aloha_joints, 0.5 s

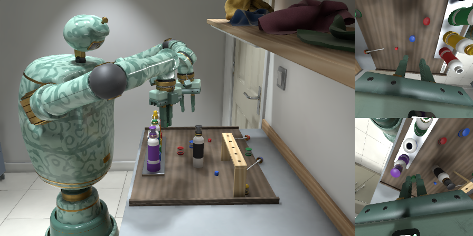R joints 121 23 -94 106 -104 109 -103, 420 -60 190, 0 -1 -100, 50 86 -1, 13. L joints 124 40 -102 112 -111 111 -52, 446 176 172, 5 9 -99, -100 -7 -6, 31. Torso joints 303. Base. Camera 715 -1080 570, -23 92 -32, 97 24 0
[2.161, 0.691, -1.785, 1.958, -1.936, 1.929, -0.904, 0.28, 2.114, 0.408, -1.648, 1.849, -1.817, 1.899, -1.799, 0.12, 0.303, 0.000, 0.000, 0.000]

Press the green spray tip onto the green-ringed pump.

[2.044, 0.721, -1.801, 1.751, -2.085, 1.878, -0.415, 0.28, 2.095, 0.137, -1.523, 1.818, -1.813, 1.931, -1.058, 0.00, 0.303, 0.000, 0.000, 0.000]
